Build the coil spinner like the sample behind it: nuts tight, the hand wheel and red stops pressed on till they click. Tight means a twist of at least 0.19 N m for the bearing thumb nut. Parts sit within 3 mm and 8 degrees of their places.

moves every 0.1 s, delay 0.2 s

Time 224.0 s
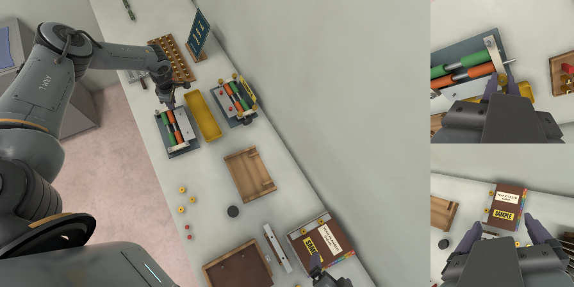C568 R587678220538582543575500434094e495641147 L451709379500600500511500599022e419587336 E542569

hold
hold
L501500500500500500500
hold
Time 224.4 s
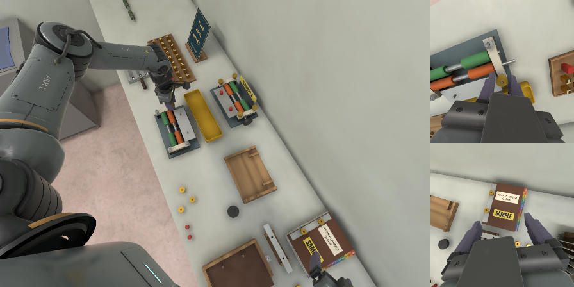C568 R587678220538582543575500434094e495641147 L450709379500600500513500599031e419587336 E542569

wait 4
L501500500
hold
hold
hold
L500492499500500500505
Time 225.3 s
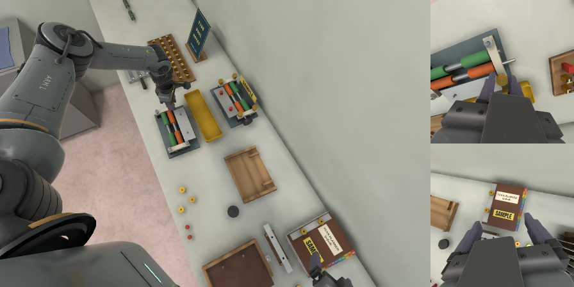C568 R587678220538582543575500434094e495641147 L451709379500600500513500599031e419587336 E542569

L500484496500499500500
L502478487500495500500
L504477474500489500500
L507485459500477500500e475488495
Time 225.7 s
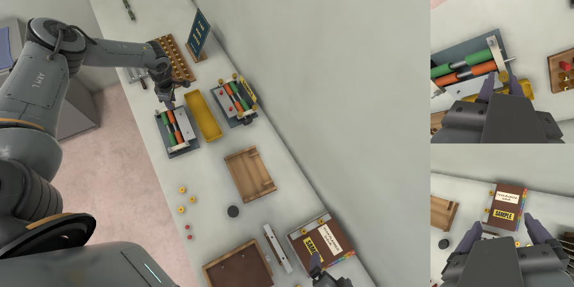C568 R587678220538582543575500434094e495641147 L451705377500600500511500599036e417584336 E542569

L508495448499464500500e479496494
L509500446499455500500e482502493
L508500449500450500500e486504494
L507500451500448500500e489504495
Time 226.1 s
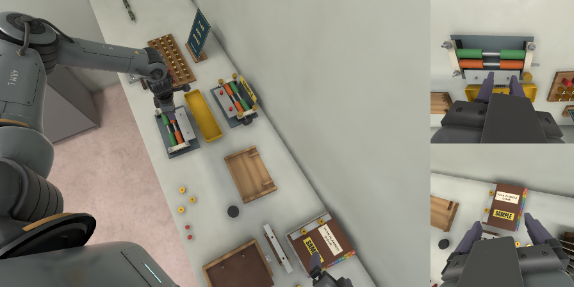C568 R587678220538582543575500434094e495641147 L454699358500600500469500595036e406579334 E542569

L508500451499448500500
L508500450499447500500
L508501450500447500500
L507501451500448500500
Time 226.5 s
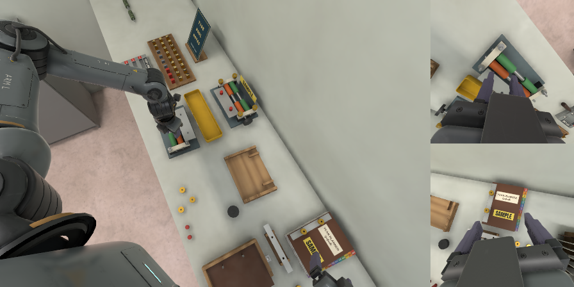C568 R587678220538582543575500434094e495641147 L458699336500600500411500546036e401581331 E542569

L508500451500448500500e506511500
L508500451500448500500e509512501
L508500451499448500500e512514501
L508501450499448500500e516518501
